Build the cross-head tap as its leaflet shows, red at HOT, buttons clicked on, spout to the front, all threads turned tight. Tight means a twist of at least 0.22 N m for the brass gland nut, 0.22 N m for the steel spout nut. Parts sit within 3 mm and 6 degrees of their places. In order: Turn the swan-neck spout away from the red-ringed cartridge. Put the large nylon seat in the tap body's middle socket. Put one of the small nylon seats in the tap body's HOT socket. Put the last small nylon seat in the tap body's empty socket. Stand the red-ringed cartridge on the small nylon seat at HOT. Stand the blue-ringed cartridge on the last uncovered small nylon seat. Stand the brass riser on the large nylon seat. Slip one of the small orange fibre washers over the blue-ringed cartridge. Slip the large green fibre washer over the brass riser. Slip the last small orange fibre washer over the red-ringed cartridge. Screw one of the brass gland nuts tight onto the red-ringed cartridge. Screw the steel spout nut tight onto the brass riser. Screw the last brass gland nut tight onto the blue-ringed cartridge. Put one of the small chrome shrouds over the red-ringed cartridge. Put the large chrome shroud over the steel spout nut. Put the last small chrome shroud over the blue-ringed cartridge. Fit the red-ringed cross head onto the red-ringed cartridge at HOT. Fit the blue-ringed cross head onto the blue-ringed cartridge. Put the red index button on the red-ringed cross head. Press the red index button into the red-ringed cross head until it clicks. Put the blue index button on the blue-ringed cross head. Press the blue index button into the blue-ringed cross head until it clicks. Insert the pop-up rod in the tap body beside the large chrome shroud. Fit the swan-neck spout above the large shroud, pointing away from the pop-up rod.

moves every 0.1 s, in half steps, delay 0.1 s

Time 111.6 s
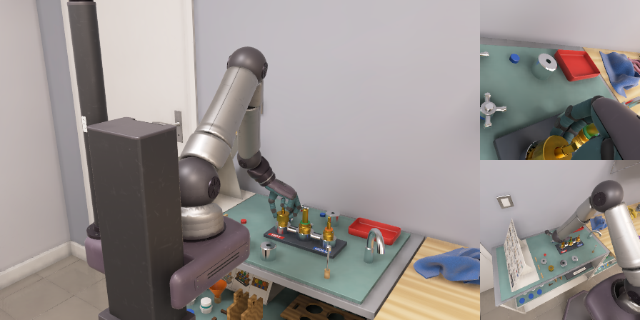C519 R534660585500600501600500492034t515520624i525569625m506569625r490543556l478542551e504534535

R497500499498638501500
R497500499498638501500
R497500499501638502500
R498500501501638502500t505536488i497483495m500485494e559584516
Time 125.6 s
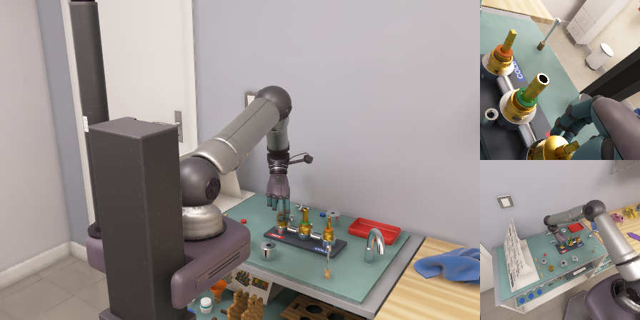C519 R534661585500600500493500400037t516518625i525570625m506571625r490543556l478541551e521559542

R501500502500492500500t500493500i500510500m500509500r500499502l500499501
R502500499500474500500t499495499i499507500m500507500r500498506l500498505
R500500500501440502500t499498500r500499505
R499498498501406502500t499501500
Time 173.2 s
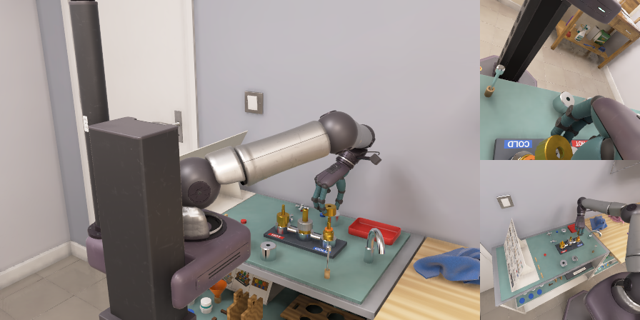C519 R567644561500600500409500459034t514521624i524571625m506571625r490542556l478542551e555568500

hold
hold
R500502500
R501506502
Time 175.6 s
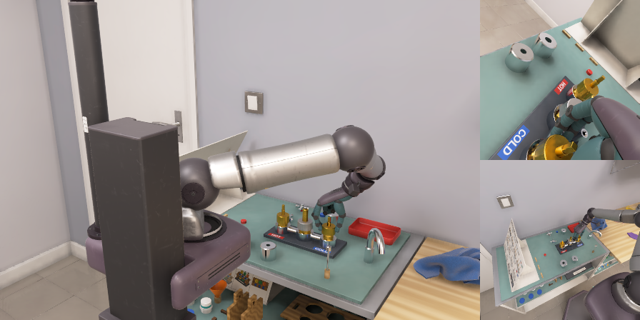C519 R567660562501600499414501551033t515522624i524570625m506570625r490543556l478542551e559572481

R499500498502640499500
R499500498502640499500
R499502498502638499500
R497502499502636499500
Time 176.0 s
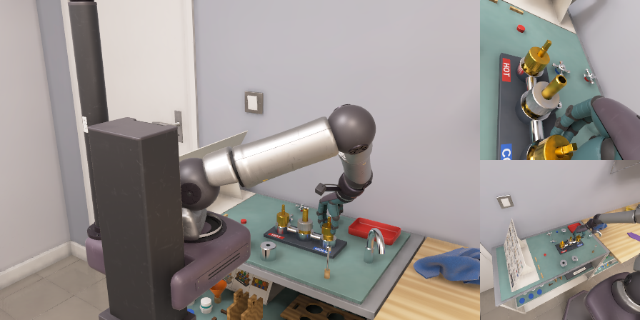C519 R567660562500600499476501597033t515521624i524570625m506570625r490543556l478542551e555558470

R497502499502632499500
R499502498501624497500
R500502496499616498500t506534488m499484494
R500500496498608496500e369442688
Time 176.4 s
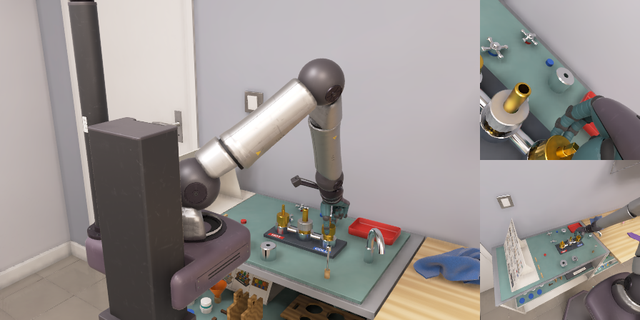C519 R567661562499600500547501588033t513522624i524569625m506570624r490543556l478542551e542537488

R500500496498596496500
R498500496498586496500
R498502496497578499500
R498502496497568499500
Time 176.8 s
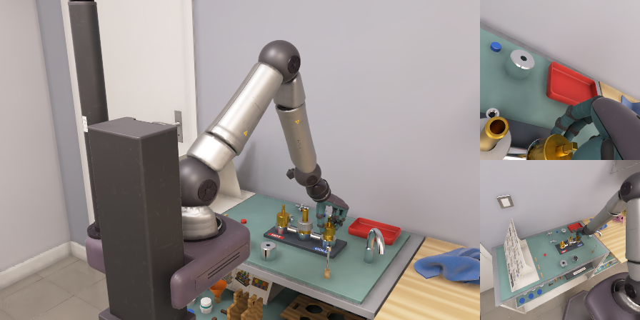C519 R567660562500600500586500551033t516522624i524570625m506570625r490543556l478542551e522529515

R498502496497554499500
R497504499499542498500t501533489e355554622
R497506499500536500500e331588629
R497504499500534500500
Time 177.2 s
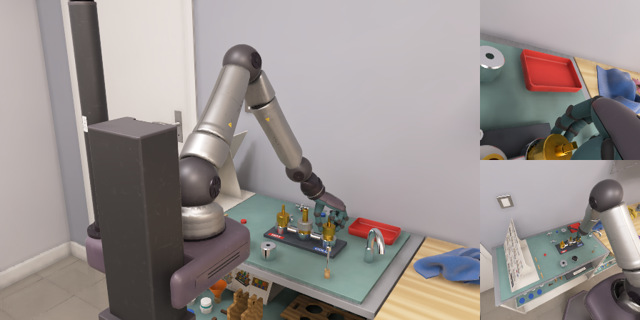C519 R567661562500600500598500521033t517522624i524570625m506570624r490543556l478542551e501532535

R497502499500532500500
R498500501497532499500
R498500501497532499500t500533489
R498502501498546501500
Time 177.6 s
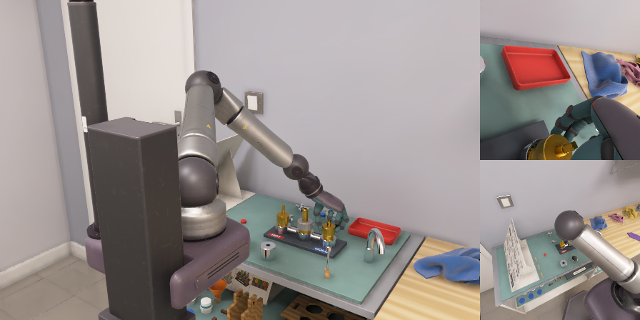C519 R567660562500600501600500502033t517522624i524570625m506570624r490543556l478542551e474550553

R499502498498564501500
R499500498498582501500
R499500498497600499500
R499502498497616499500e516626514
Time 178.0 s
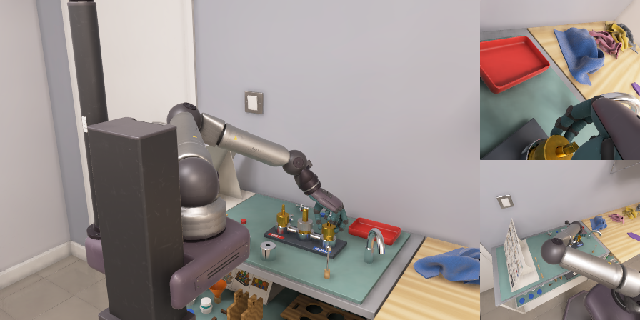C519 R567660562499600501594501467033t514522624i524570625m505570625r490543556l478542551e459574559

R498502496497630499500
R498502496498636501500e594564510
R498502496500638500500
R498502496500638500500t503530491i498484496m500485495
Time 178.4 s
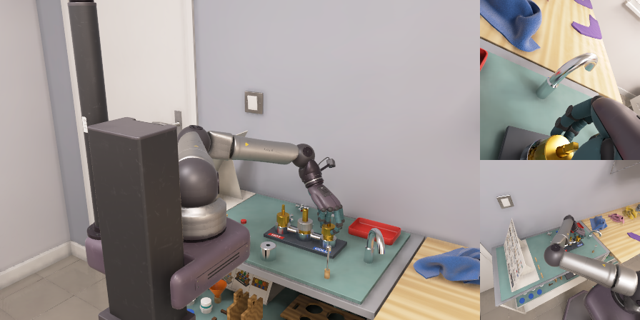C519 R568660562500600500549500413033t514522624i524570625m505571625r490543556l478542551e465591562

R496500497499610503500t501514497i499493498m500493498e615504495
R497500499499572503500t500499500i500501500m500501500
Rt500498500i500503500m500503500
Rt500496500i500504500m500504500
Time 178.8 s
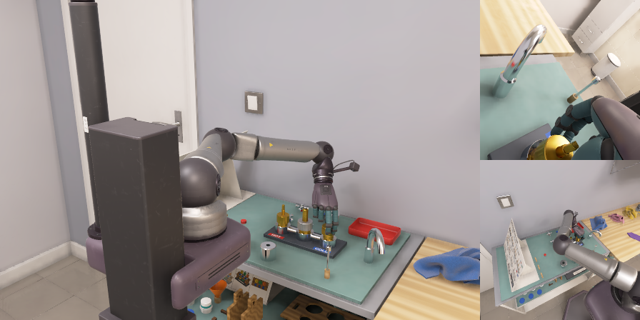C519 R568661562501600499493499400037t514520624i524571625m506572625r490543556l478542551e483593561

R499500498501494502500t501492500i499508500m500508500r500498502l500499501
R501500497501478502500t501494500i499508500m500506500r500499504l501498505
R501500497503444501500t501497500i500504500r500499503l500499503
R499500498503408501500t501500500m501500500r500499506l501498503e404500504
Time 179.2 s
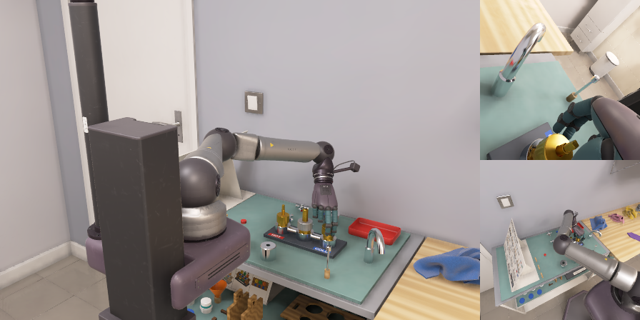C519 R567661562500600499497499400051t514513624i524580625m506580625r490541559l478540554e484593561

R499498498502380499500i500499500r500499505l501499504
R499498498499366498500t500501500r500499505
R499498498499364498500r500500502l500500503e395462491
R499498498499364498500r500500501
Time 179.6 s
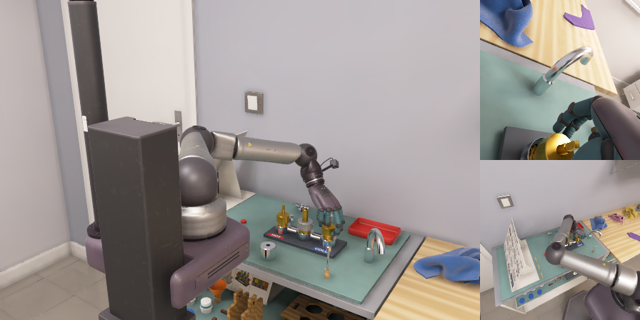C519 R567661562499600501558501419051t515514624i524579625m507579625r490540565l479539558e467591562

R500496496498378496500
R499496494498396496500e497384486
R499498494499412498500
R500500496501422497500e578342469
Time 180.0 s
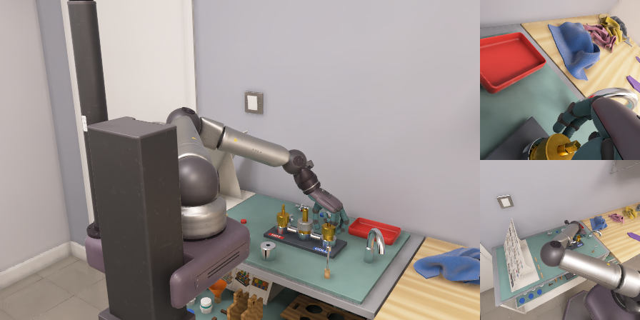C519 R567661562499600500596501473050t515514624i524579625m507579625r490540566l478539559e458577560

R500498496501438497500
R500498496501454497500
R500498496499466498500
R498504492498472501500
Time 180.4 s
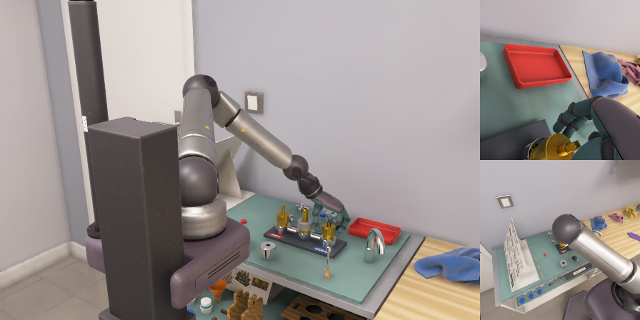C519 R567661562500600500600500507050t515514624i524579625m507579625r490540566l478539559e472553554

R499500494498472501500
R501494497500472500500e666408379
R502488504502470499500
R501490506504472498500
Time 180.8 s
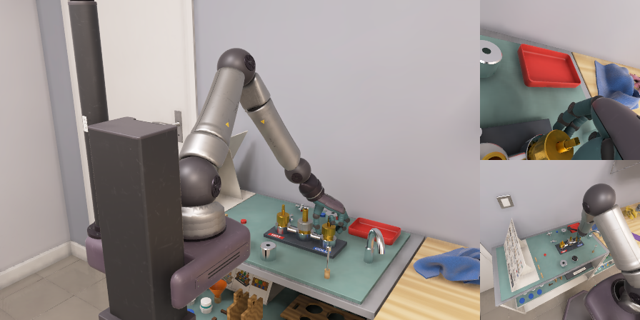C519 R567662561500600498597501522050t515514624i524579625m507579625r490540566l478539559e497535539

R500494504503472501500
R498498501503472501500
R499500498501456502500
R499500498501436502500
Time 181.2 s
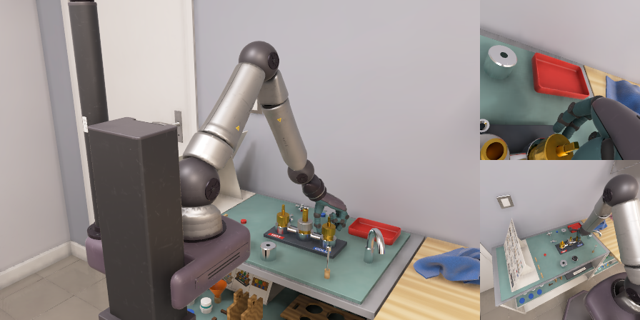C519 R567661562500600499592500538050t515514624i524579625m507579625r490540566l478539559e511530527

R502498499501418502500
R500496500503406501500
R499496498503398501500
R499496498503388501500
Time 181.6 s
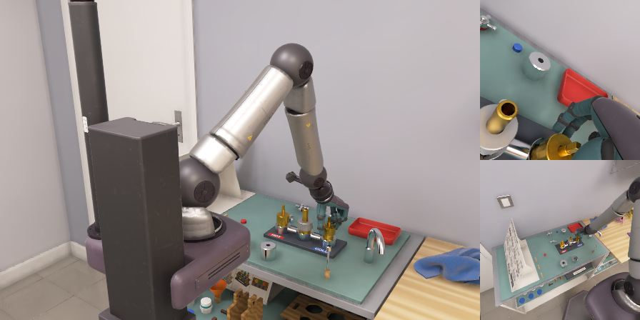C519 R567661562500600499566501575050t515514624i524579625m507579625r490540566l478539559e529530508

R501498497503378501500
R505496496503370501500e610642319
R508496494503364501500
R506494495503362501500
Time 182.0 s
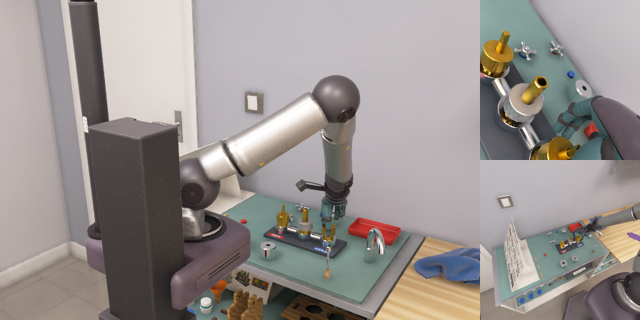C519 R567661562500600498504502600050t515514624i524579625m507579625r490540566l478539559e548544478

R502498495504362503500
R498500496502360504500
R496502497502360504500
R495502498499360503500
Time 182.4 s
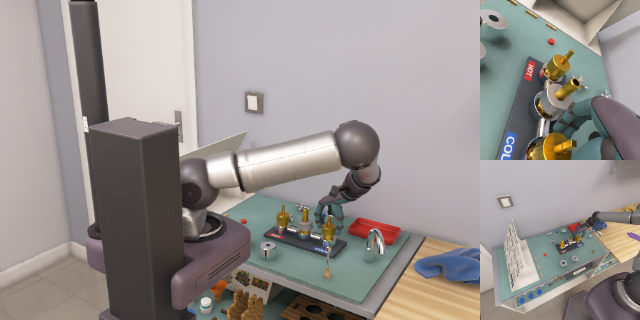C519 R568661562501600500432501574050t515514624i524579625m507579625r490540566l478539559e558567470

R493500499499360503500
R493500499496360502500t500505500i500495500m500495500
R493500499496360502500
R493500499496376502500t500505500i500495500m500495500
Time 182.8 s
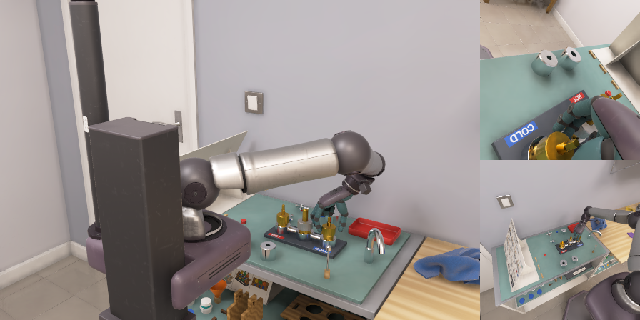C519 R568661562501600501400501504045t515516624i524577625m507577625r490540566l478539559e559577487

R494498501496416502500t500504500i500495500m500501500
Rt500504500i500499500
Rt500504500i500501500
R497500499498496501500t500501500i500498500m500499500
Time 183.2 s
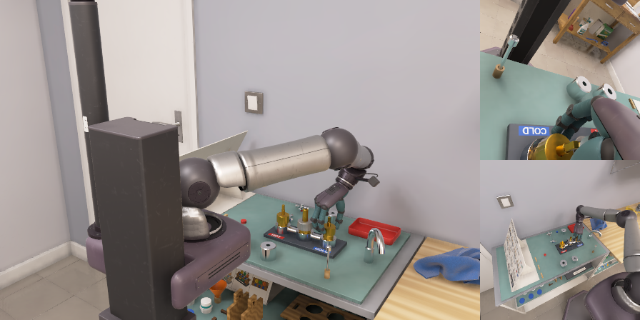C519 R568661562500600500408501460039t515521624i524574626m507577625r490540566l478539559e556579502

Rt501510498i499493499m500494499r500500498l501500499
Rt501517496i499489498m499491498r500500497l501500497
Rt501515496i499492498m499494498r500500497
Rt501517496i499491498m500494498r500500497l501500497
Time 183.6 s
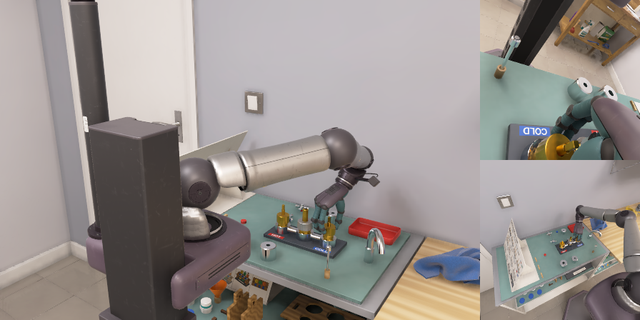C519 R568661562500600500409500459035t515523624i524572625m506573625r490540564l479539557e556579503

R497498499500516500500t502522494i499488498m500492498r500500497
R497498499500556500500r500500497l500501498e513502454
R496498497502598499500t502525493i498486497m500489497r500500497l500500498
R497500499502628499500l500500498
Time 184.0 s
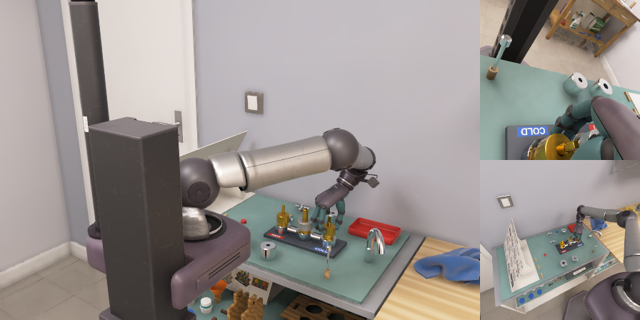C519 R568661562500600499404500474034t515523624i525572626m506573625r490540560l479540554e556579501

R497500499502638499500r500501498l500501498
R497500499501642502500t503529491i498485496m499489497r500501498
R498498501501642502500t504532489i498483495m499487496l500501499e496448377
R498498501503642501500t504533488r500501499l500501499
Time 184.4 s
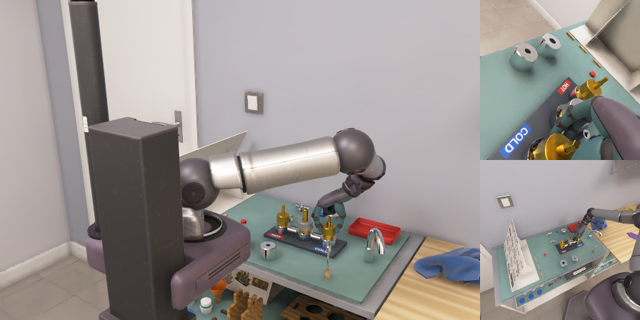C519 R567661562501600499412501548034t515523624i524571625m506572624r490541557l479540552e559574482

R498498501502642499500m500487496
R498498501502642499500r499501499l500501499
R496500502502642499500
R496502502502640499500
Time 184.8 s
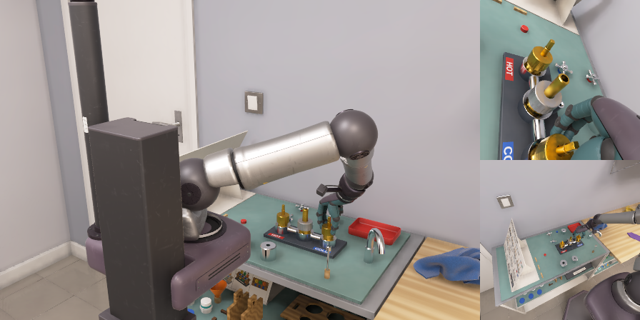C519 R567661562500600499474501597033t515523624i525571625m506572624r490542556l478542551e556561468

R498502501501636497500r500502499
R500500500501626497500
R502500499501616497500
R502498499500604496500e370442686
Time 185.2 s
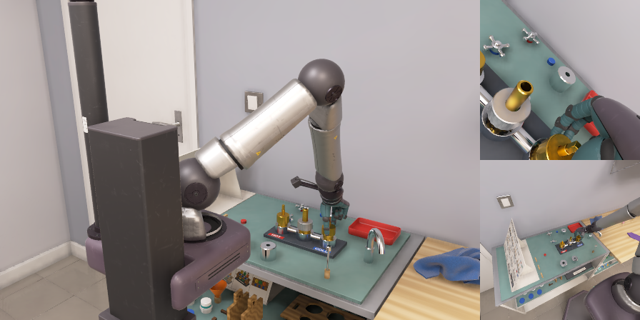C519 R567661562498600500547501588033t513523624i525570625m506572624r490543556l478542551e542537488

R502500499498594496500
R501500497496586497500t507533489
R501500497496580497500
R502500499499566498500
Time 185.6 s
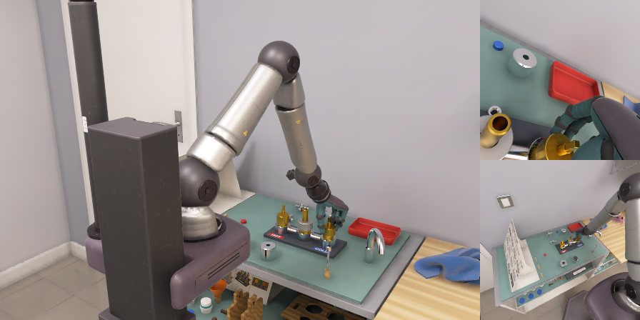C519 R567661562499600500586501552033t516524624i525571625m506572624r490543556l478542551e522529516

R500500500499552498500t503532488i496481495
R501502497497542499500
R500506496497538499500
R500502500499536498500
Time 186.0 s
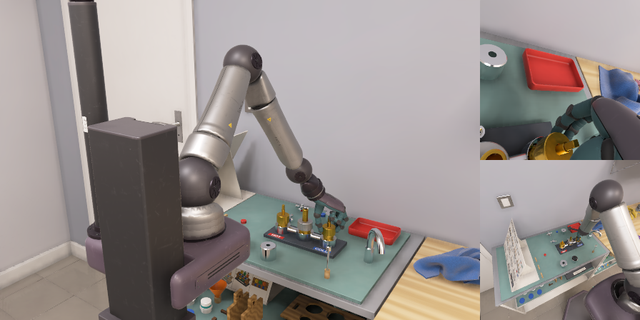C519 R567661561499600500597501522033t519524624i524572625m506572624r490543556l478542551e501533535

R501500502499536498500t499532489
R502498504499534498500
R501500502499544498500t498532488
R501500502500560500500
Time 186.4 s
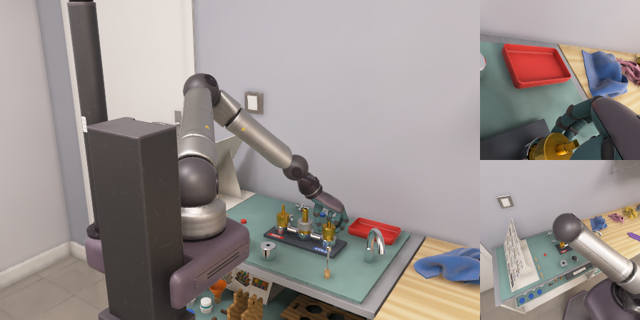C519 R567661562500600500600500502033t518523624i524572625m506571624r490543556l478542551e473552554

R500500500497574499500
R500500500497588499500
R499500498496608500500i498483495e492642515
R501500497498624501500
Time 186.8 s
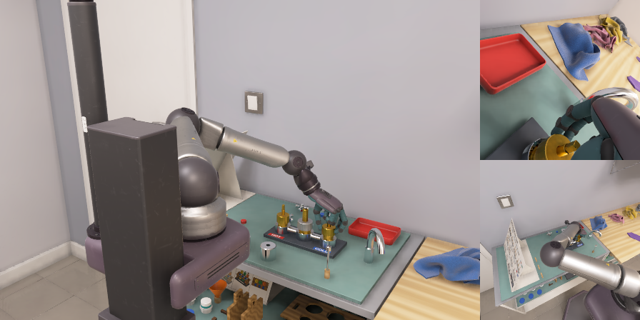C519 R567661562500600501592501461033t514523624i524571625m506572625r490543556l478542551e458578560

R500500496496636502500e579582511
R498500496496640502500
R498500496496642502500
R497498495496626502500t503521495i499490498m500492498e632508498
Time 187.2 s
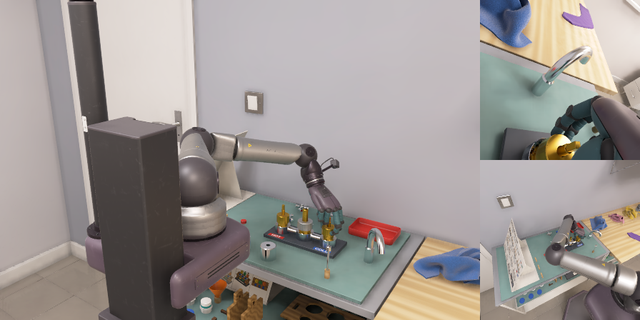C519 R568661562501600502540501408033t513523624i524571625m506572625r490543556l478542551e467592562

R497498495497590504500t500503500i500498500m500498500
R496498497497550504500t500498500i500502500m500501500
Rt501497500i500504500m500504500
R496500500499500503500t501492500i499508500m500508500r500499501l500499501
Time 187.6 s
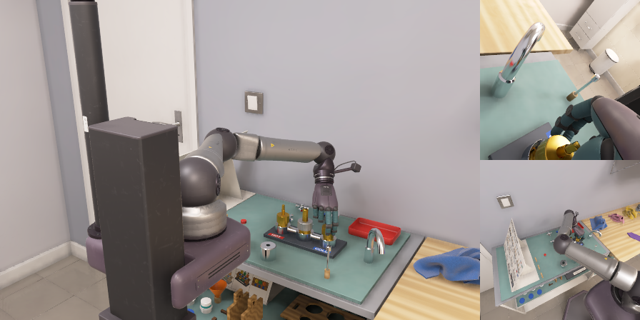C519 R568661562501600500491500400038t512520624i524572625m506573625r490543556l478542551e484593561

R497500499501484502500t502492500i499508500m500508500r500499502
R499502498501458502500t502496500i500504500m500502500r500498506l501498505
R499500498500422500500r500499504l501499504e420506505
R499500498500390500500t501501500r500499506l501499506
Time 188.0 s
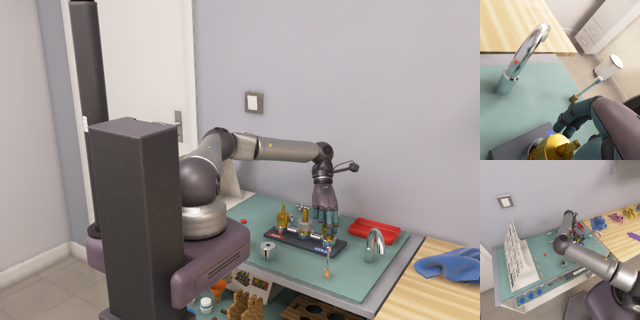C519 R567661562500600500503500400052t514513624i524580625m506580625r490541560l478540554e483593561

R498498496500370500500r500499505e374496497
R498498496499364498500r500498503l500499503
R498496496499364498500r500500502
R498498496498370496500r500500501l500500501
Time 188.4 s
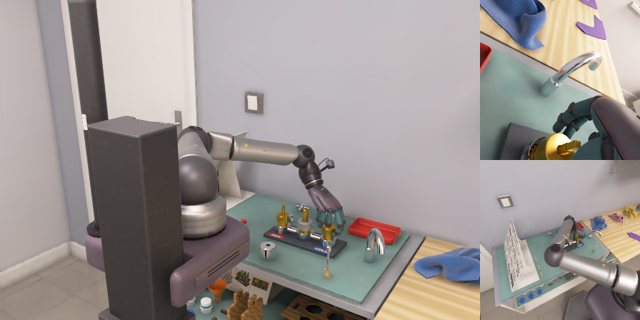C519 R567661562499600501567501426050t515514624i524579625m506579625r490540565l479539559e465592561

R500498496498388496500e479392488
R500498496498406496500
R500498496501420497500
R501498497502432499500e588344466
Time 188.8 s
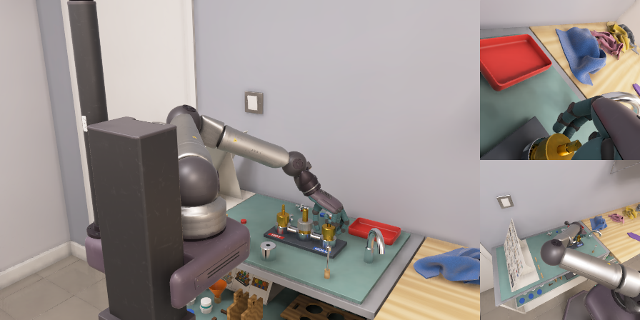C519 R567662562499600500598501480050t515514624i524579625m506579625r490540566l478539560e459576560

R500498496501448497500
R500500496499462498500e611374446
R497502495497470499500
R497504490496474502500
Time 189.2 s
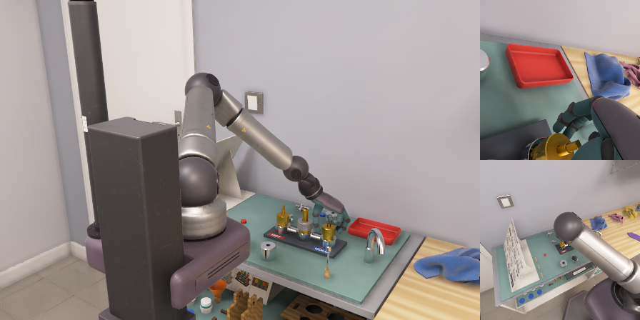C519 R567662562500600500600500509050t515514624i524579625m506579625r490540566l478539560e474552554

R501496497500472500500e676390378
R503490501502472499500
R503486505504470498500
R501490506504472498500
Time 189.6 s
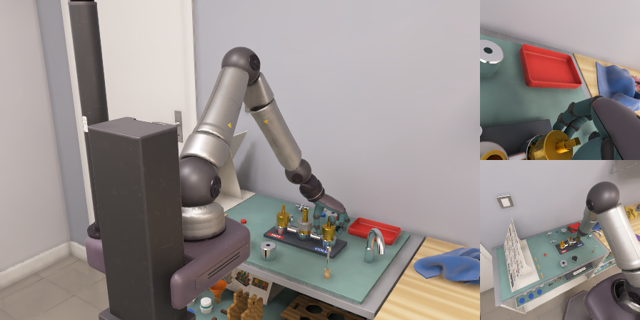C519 R567662561500600499597500524050t515514624i524579625m506579625r490540566l478539560e500534537

R497496504503472501500
R498498501501468502500
R499500498501448502500
R499500498501428502500
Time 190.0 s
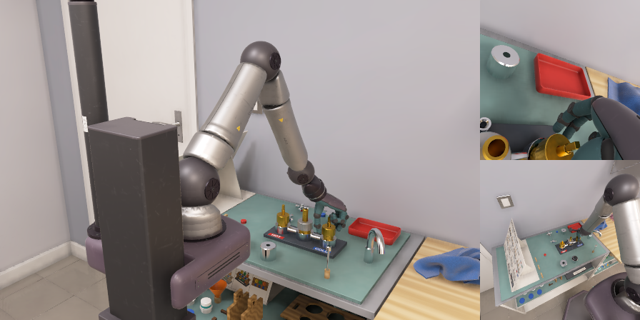C519 R567661562500600499591500541050t515514624i524579625m506579625r490540566l478539560e512530526

R501498497503412501500
R499498498503400501500
R500498500503392501500
R499498498503382501500
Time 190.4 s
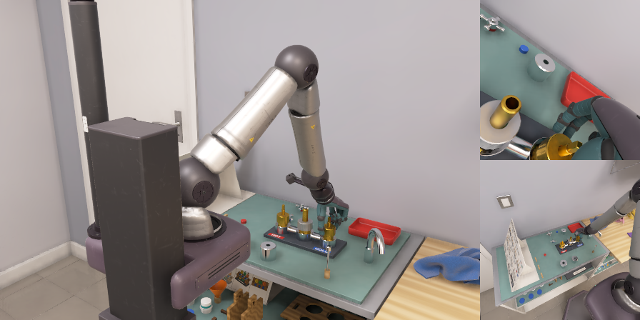C519 R567662562500600499561501579050t515514624i524579625m506579625r490540566l478539560e531531505

R503496496503372501500e619628302
R506494495503366501500
R508494494503362501500
R505496496503362501500
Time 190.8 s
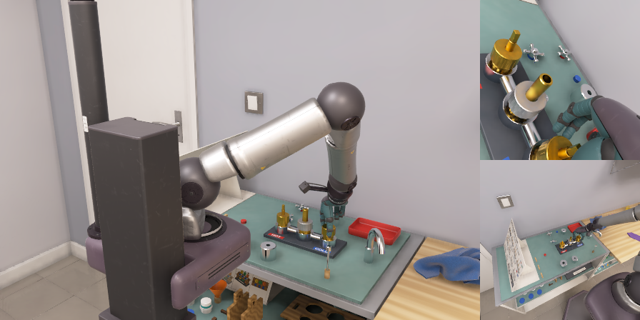C519 R567661562501600498494502600050t515514624i524579625m506579625r490540566l478539560e550548475

R502498495502360504500
R498500496502360504500
R495500498500360504500
R493502499499360503500
